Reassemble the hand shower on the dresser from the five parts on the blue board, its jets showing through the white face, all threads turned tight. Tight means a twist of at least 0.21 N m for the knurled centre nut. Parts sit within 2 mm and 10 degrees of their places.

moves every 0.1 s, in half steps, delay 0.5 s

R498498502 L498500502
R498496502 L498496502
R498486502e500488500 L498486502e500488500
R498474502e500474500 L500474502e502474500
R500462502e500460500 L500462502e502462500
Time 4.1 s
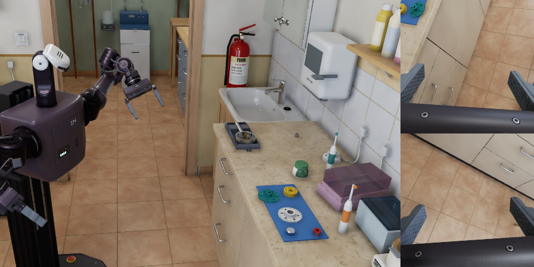C526 R398694498568573506550459424110e288670529 L460677659552573456415536460110e405668747

R500454502e500456500 L498454500e498454500
R498448502e502458498 L498448500e492448499
R498452502e502462498 L498452502e492454499
R498464502e500466498 L498464502e498466500
R498466502e500466500 L498466502e502468500
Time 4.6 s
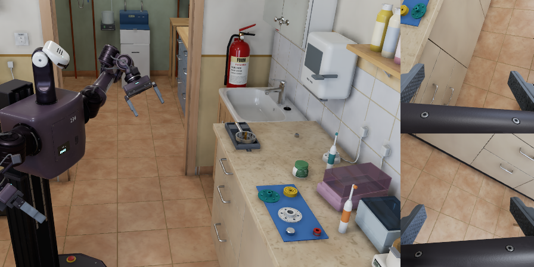C526 R398689498568573506550459424110e288665529 L460672659552573456415536460110e405663747

R500464502e500464500 L498464502e502466500
R500464502e500464500 L498464502e502466500
R498464502e500466500 L498466502e502466500
R498462502e500462500 L500462502e500462500
R498460502e500460500 L500460502e500460500
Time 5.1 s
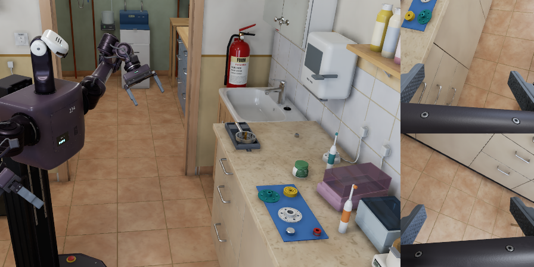C526 R397677498568573506550459424110e288654529 L460660659552573456416536460110e404651747

R498458502e500458500 L498458502e500460500
R500458502e500460500 L498458502e500460500
R500460500e500462500 L498460502e500462500
R498466502e500466500 L498468502e502468500
R498466502e498464502 L498468502e502468500
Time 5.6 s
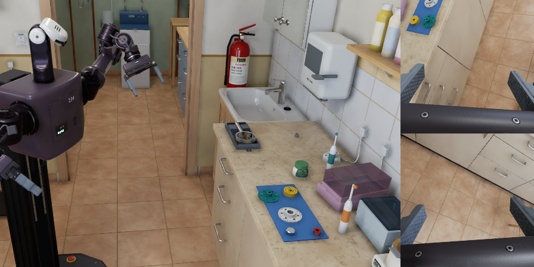C526 R397667498568573506550459424110e288644529 L460650659552573456415536460110e404641747

R498468502e498464502 L498468502e506470501
R498478502e498472502 L498478502e508478501
Re498486502
hold
L500498502
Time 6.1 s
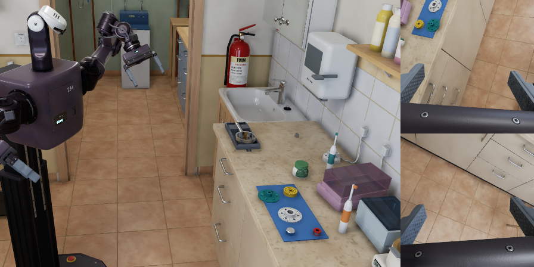C526 R398655498568573506550459424110e288633529 L460639659552573456415536460110e404631747

hold
hold
hold
B503503503
B509507507
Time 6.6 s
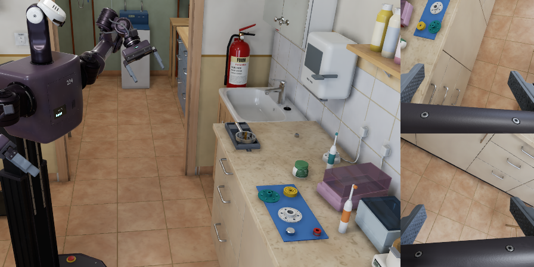C526 R398654498568573506550459424110e288629529 L460637659552573456415536460110e405628747

B516512512
B523518517
B529523523
B534527527
B538531531
B542535534
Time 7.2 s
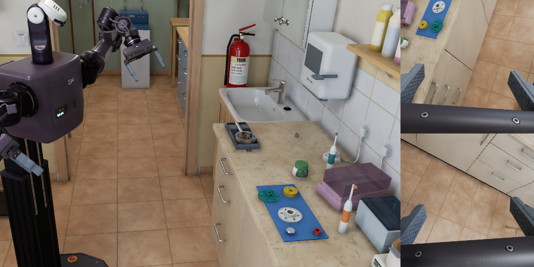C526 R406654501568573508552459425110e294629529 L463636663553573457417536458110e407628750

B546537537
B549540539
B551542541
B553544542
B553544543
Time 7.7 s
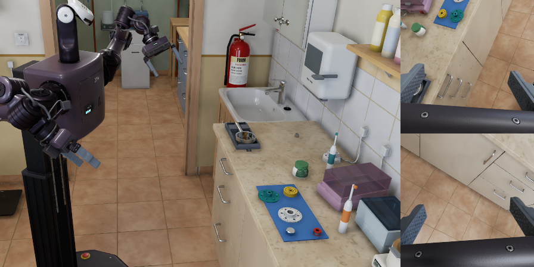C526 R442654514567573515560459431110e329629531 L483637681557573463421536450110e417628763

B553544543
B553543543
B551542541
B548540539
B545538536
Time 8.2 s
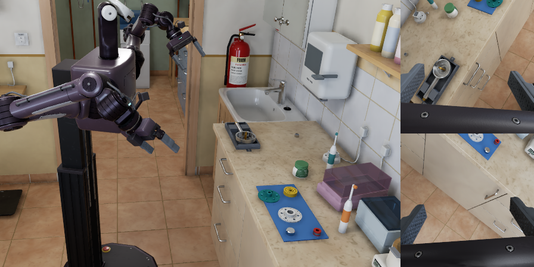C526 R494654542563573525570460441110e380629541 L508637713562573472430536438110e430628783

B542534533
B538530530
B533526527
B527522522
B521517516
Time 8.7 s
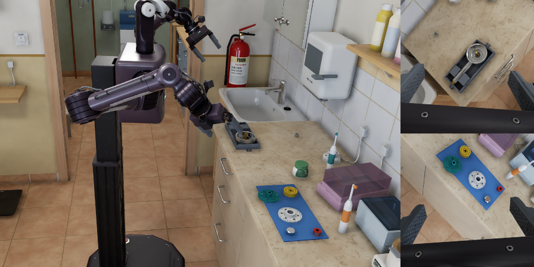C526 R539654577559573534578460453110e426629558 L527637749566573482441536428110e438628805

B515511511
B508506507
hold
hold
hold
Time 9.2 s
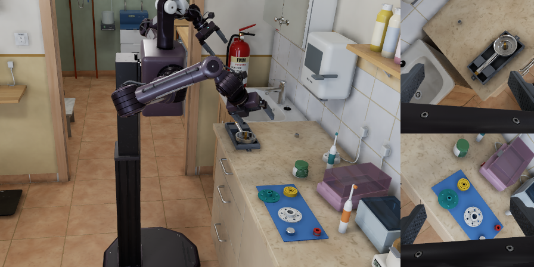C526 R565654603555573540583459461110e453629572 L536637773567573489448536422110e442628819

hold
hold
hold
hold
hold
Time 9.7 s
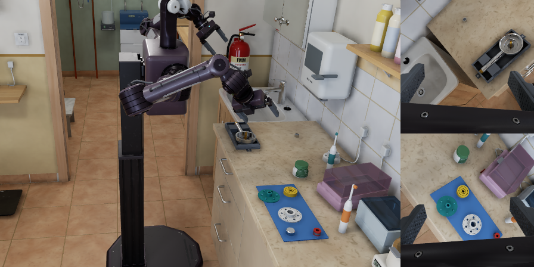C526 R566654604555573541583459461110e457629574 L535637773567573489449536422110e442628821

hold
E495501
E476506
E445515
E412524
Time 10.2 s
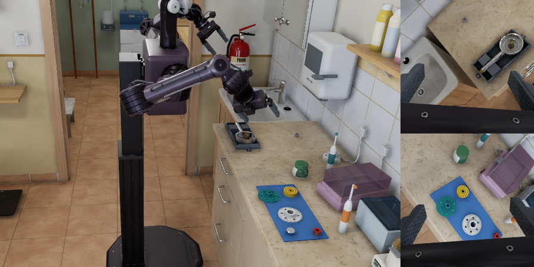C526 R567654604555573541583459461110e457629573 L536637774567573489449536422110e442628821

E384531
E367536
E364536
E376533
E401527
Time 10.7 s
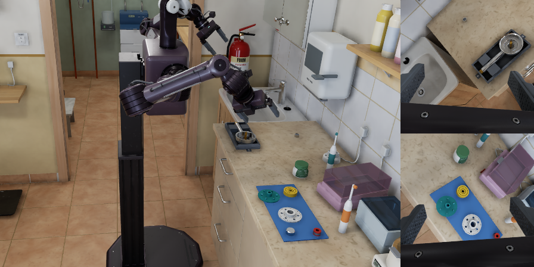C526 R566654604555573541583459461110e457629573 L536637774567573489449536422110e442628821

E436517
hold
hold
hold
hold
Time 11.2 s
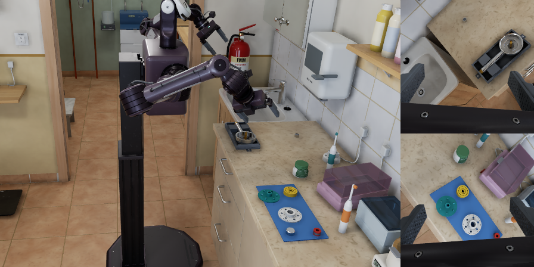C526 R566654604555573541583459461110e457629573 L536637774567573489449536422110e442628821

hold
hold
hold
R502500499500502500500
R514502492502508501500
R534508480504520505500
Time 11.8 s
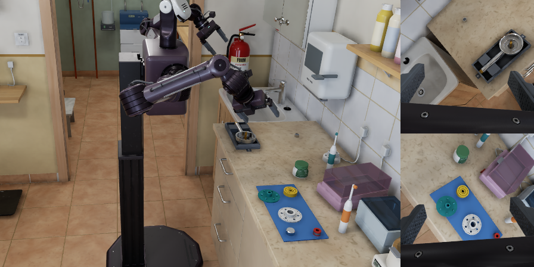C526 R566654604555573541583459461110e457629573 L536637774567573489449536422110e442628821

R558518470506532509500e540480487
R578528460511544509500e553482483
R594540449513554509500e568486482
R605556442515564510500e580492480
R607574436519572509500e587498485
R600590433521578507500e588510488
R587606431520582505500e585524491
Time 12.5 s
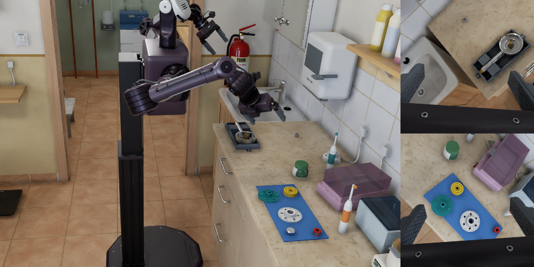C526 R576657599558575533576466445110e466626570 L536637774567573489449536422110e442628821

R570618431519582501500e578534495
R551624434516580500500e568542500
R527622441512574499500
R511612447509566495500
R499592457505554495500
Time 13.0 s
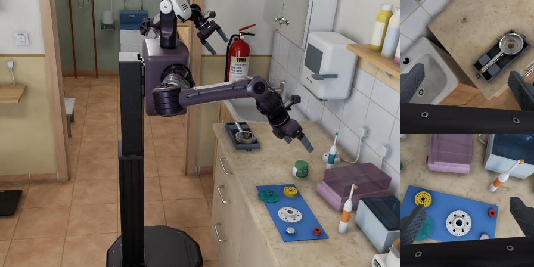C526 R607680581563577503520487403110e490628567 L536637774567573489449536422110e442628821

R489568468501540498500
R488542480501524498500
R494518493499510498500
hold
R498498501500500500500
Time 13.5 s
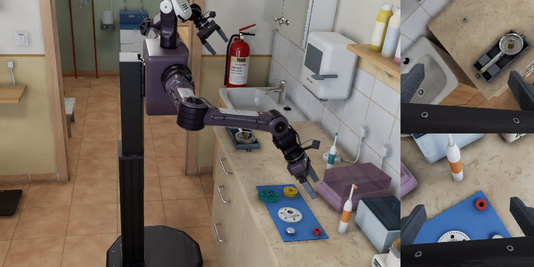C526 R615712565556578472457499410110e505640567 L536637773567573489449536422110e442628821

hold
R498498501500500500460
R502508499500500500460
R509520495500500500460
R512534492
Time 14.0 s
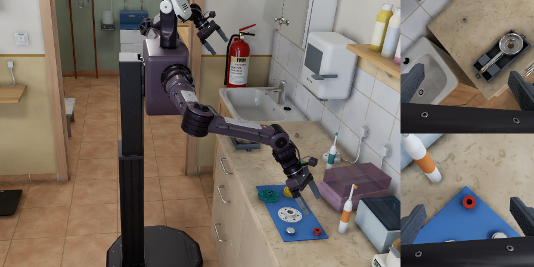C526 R614718562553578466447500415110e507642568 L536637773567573489449536422110e442628821

R514542490499500498460
R509542494499500498460
R503532497500500500470
R500518500
R498506501
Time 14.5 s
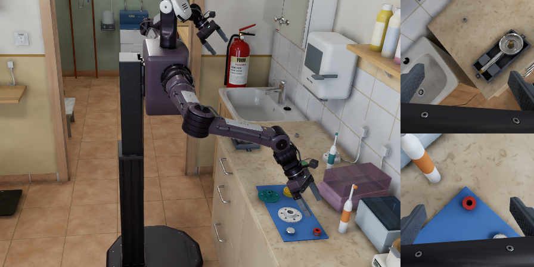C526 R616721561553578467447500415096e509645569 L536637774567573489449536422110e442628821

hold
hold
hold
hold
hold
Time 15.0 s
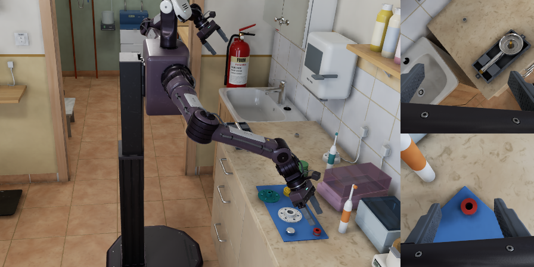C526 R618730560553578467447500415055e511649570 L536637773567573489449536422110e442628821

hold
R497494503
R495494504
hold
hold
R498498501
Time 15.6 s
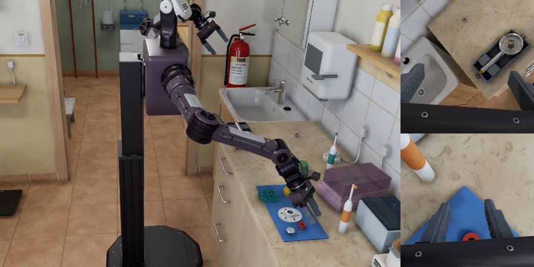C526 R618731560553578467447500415044e511649570 L536637773567573489449536422110e442628821

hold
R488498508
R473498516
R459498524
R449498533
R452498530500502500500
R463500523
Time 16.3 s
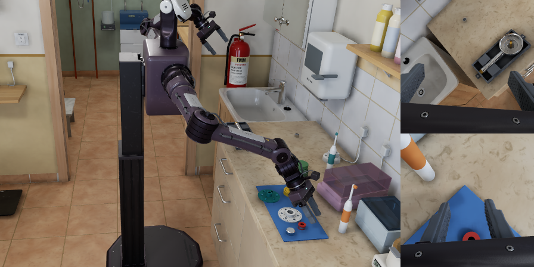C526 R616730561553578467447500415044e510648569 L536637773567573489449536422110e442628821

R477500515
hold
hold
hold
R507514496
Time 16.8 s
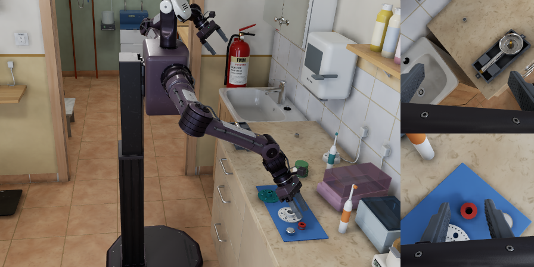C526 R606730567553578466446500416044e505641567 L536637774567573489449536422110e442628821

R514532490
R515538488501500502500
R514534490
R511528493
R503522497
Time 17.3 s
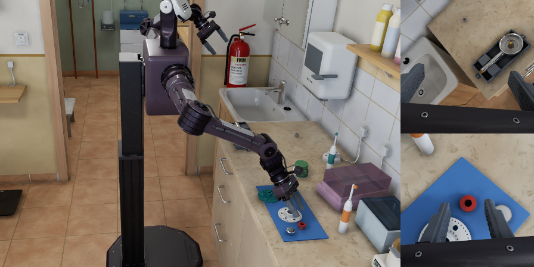C526 R606732567553578466446500416044e505641567 L536637774567573489449536422110e442628821

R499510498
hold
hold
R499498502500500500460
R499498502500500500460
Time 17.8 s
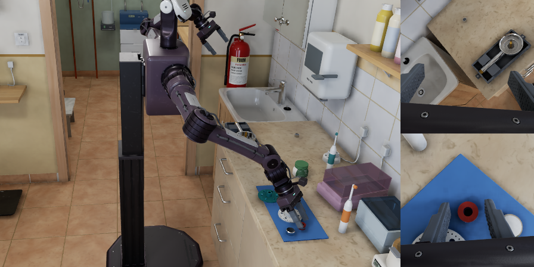C526 R609741565552578466446500416044e509648569 L536637773567573489449536422110e442628821

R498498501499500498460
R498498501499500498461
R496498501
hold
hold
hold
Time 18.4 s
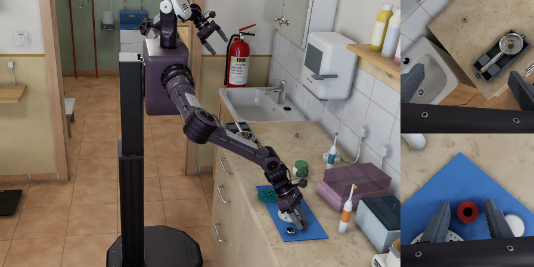C526 R610741565552578466446500416032e509648569 L536637774567573489449536422110e442628821

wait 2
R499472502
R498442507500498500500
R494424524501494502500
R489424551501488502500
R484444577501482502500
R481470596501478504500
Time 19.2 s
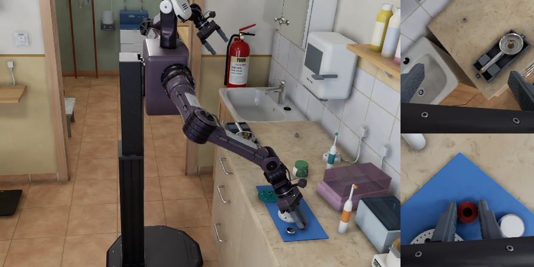C526 R610740565553578466446500416027e508647569 L536637773567573489449536422110e442628821

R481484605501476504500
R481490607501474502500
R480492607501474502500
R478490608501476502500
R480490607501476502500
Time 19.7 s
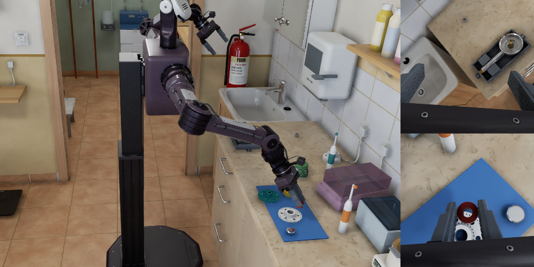C526 R606724581555579474458499409027e505640567 L536637774567573489449536422110e442628821

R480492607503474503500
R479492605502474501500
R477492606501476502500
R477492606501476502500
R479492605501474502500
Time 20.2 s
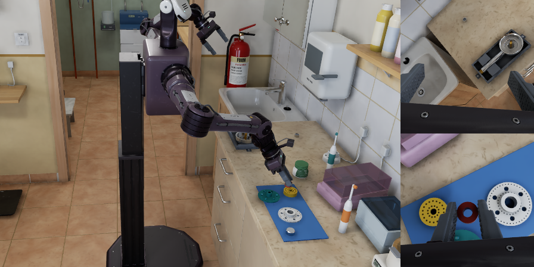C526 R601721611558580488481499402027e508644568 L536637774567573489449536422110e442628821

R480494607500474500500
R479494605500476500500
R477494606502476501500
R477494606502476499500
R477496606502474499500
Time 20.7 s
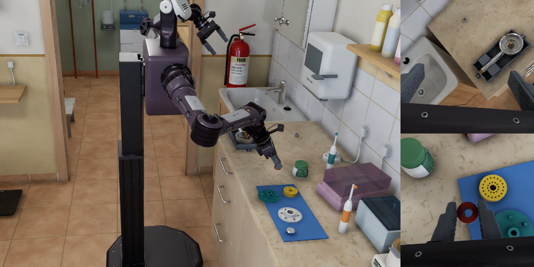C526 R595719640558582503505500400027e517655573 L536637774567573489449536422110e442628821

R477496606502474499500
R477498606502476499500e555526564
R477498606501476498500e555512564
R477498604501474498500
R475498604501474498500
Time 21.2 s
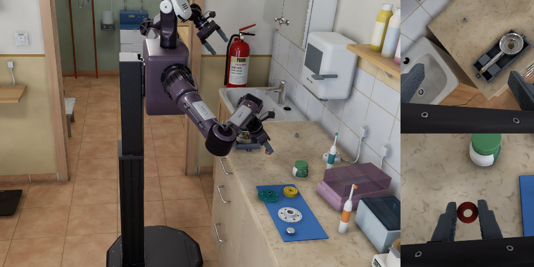C526 R589718670555581517529501404027e531669586 L536637774567573489449536422110e442628821

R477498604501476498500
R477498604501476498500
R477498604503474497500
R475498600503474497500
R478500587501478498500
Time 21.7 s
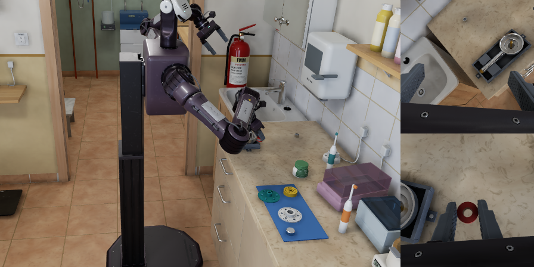C526 R583718699551580531551501414027e544675604 L536637774567573489449536422110e442628821

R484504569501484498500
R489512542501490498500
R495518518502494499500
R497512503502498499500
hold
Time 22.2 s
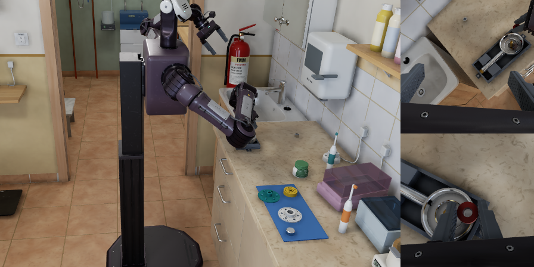C526 R577718727544579542569500428027e551679624 L536637774567573489449536422110e442628821

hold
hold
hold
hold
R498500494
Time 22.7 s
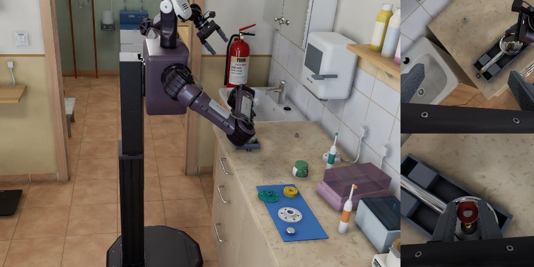C526 R576721734543578545573500432027e551680627 L536637774567573489449536422110e442628821

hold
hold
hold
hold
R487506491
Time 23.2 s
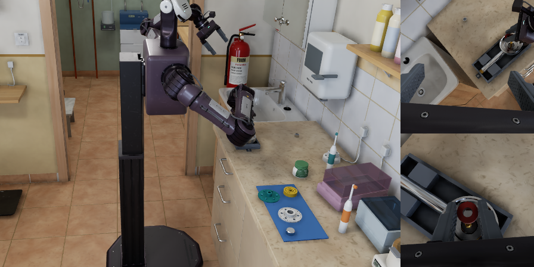C526 R576722734543578545573500432027e550680626 L536637774567573489449536422110e442628821

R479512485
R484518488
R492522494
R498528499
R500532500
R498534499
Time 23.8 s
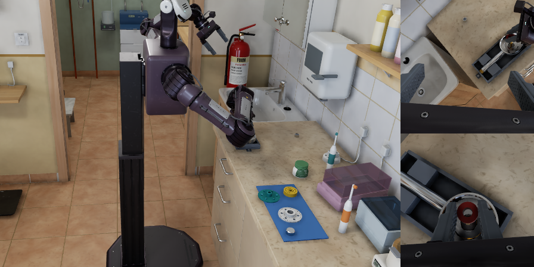C526 R574723732543578545573500432027e550681624 L536637774567573489449536422110e442628821

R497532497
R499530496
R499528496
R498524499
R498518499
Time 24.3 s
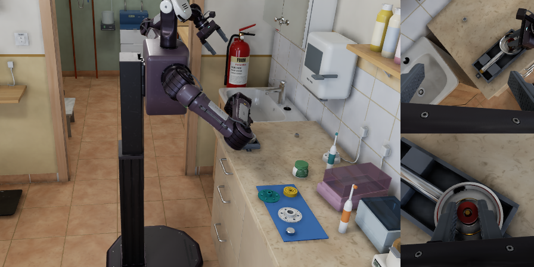C526 R573733732543578545573500432027e548682622 L536637774567573489449536422110e442628821

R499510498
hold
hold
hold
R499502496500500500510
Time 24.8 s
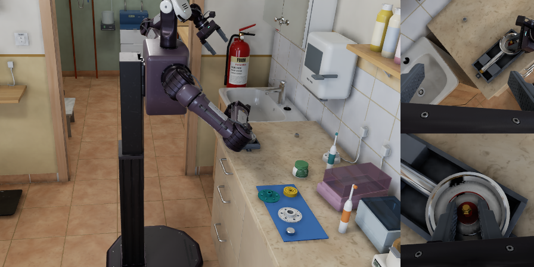C526 R573739732543578545573500432027e547683621 L536637774567573489449536422110e442628821

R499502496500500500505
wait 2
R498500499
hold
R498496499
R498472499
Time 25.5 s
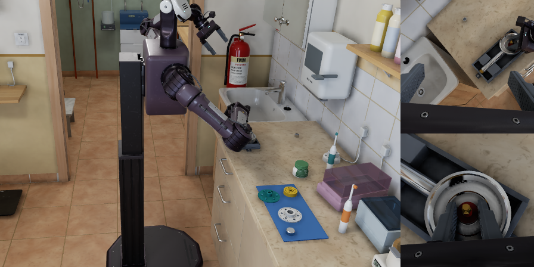C526 R573739732543578545573500432036e547683620 L536637774567573489449536422110e442628821

R499442498500500500540
R500424492
R503420481500504500500
R516444444499514502500
R527476410499524502500
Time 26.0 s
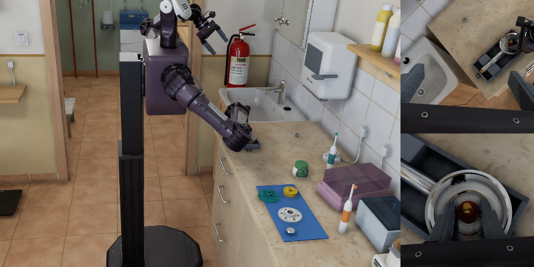C526 R573737732543578545573500432032e547683621 L536637774567573489449536422110e442628821

R531494392499528502500
R532498388499528502500
R532500390499528502500
R531500392498528501500
R530502390498528501500
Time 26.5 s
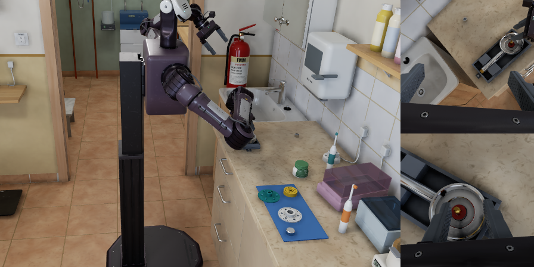C526 R577722721546579541566500425056e547680616 L536637774567573489449536422110e442628821

R530502390498528501500
R530502390498528501500
R531502392500528500500
R531504392500528500500
R530506390500528500500
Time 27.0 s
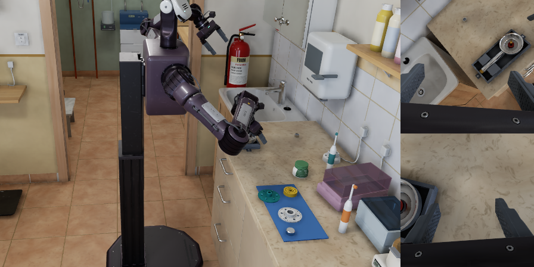C526 R586722691554580527544500410072e539674597 L536637774567573489449536422110e442628821

R530504390500528500500
R528506391500528500500
R529508393499528498500
R529508395499526498500
R528512397499526498500
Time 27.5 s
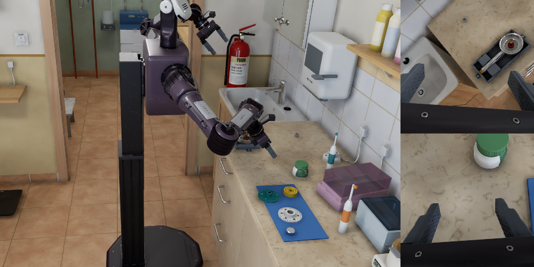C526 R595723661559580511518500402072e527665581 L536637774567573489449536422110e442628821

R524518406499524498500
R517528433499518498500
R508532462499510498500
R502520485
R497506497
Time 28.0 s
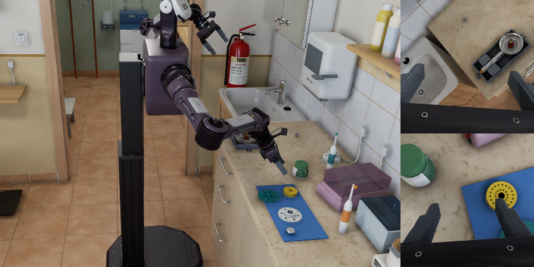C526 R604726631560580495492500400072e517655573 L536637774567573489449536422110e442628821

R496500501
hold
hold
hold
hold
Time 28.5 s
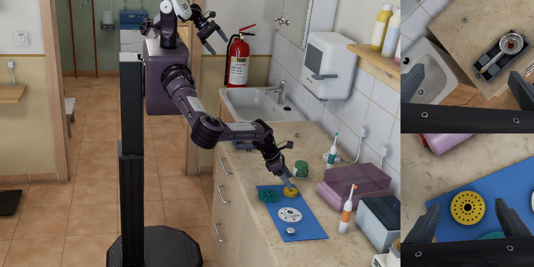C526 R606732621560579490483500401072e515655572 L536637774567573489449536422110e442628821

R499498502
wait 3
R504514499
R510528497
R512532497
R510528497
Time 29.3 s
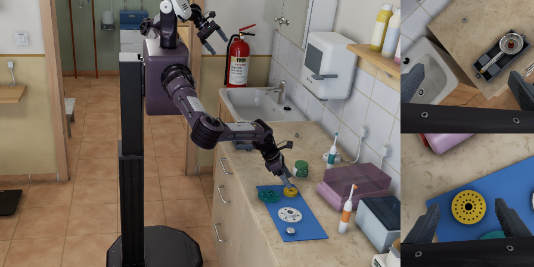C526 R606732621560579490483500401072e515655572 L536637774567573489449536422110e442628821

R506524498500500500500
R502520499
R500512500
R498502501
hold
R498498499500500500460
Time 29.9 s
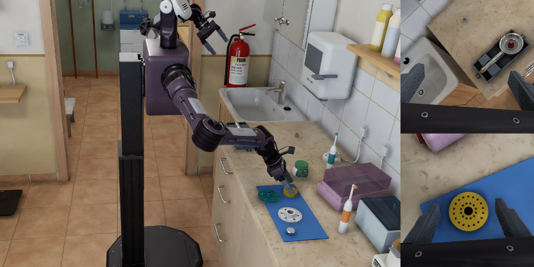C526 R609739621560579490483500401072e517659574 L536637774567573489449536422110e442628821

R498498499500500500460
R498498501500500500460
hold
hold
R500498500500500500460
R498498501500500500490
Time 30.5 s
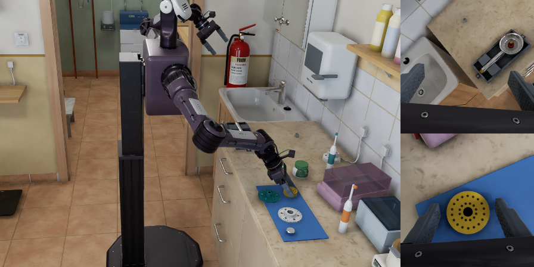C526 R610741621560579490483500401072e517660574 L536637774567573489449536422110e442628821

R498498501500500500490
R498498499500500500490
hold
hold
hold
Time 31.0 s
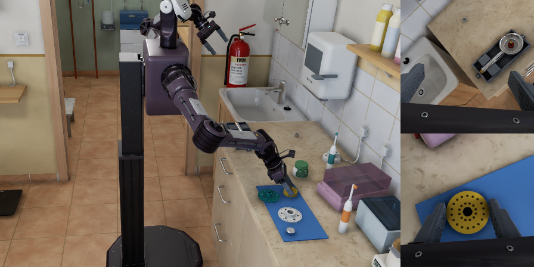C526 R610741621560580490483500401055e517660574 L536637774567573489449536422110e442628821

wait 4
R498470501
R496442507
R489426528500494500500
R481424553500486500500
R474446580499480502500
R469472600499476502500
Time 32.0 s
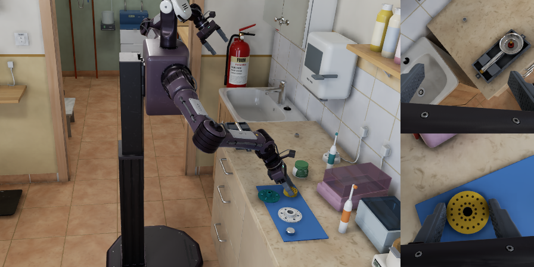C526 R610741621559580490483500401055e517659574 L536637774567573489449536422110e442628821

R467486606501472502500
R465492607501472502500
R464492605501472502500
R464492605501472502500e544530540
R463492608501472502500e548530545
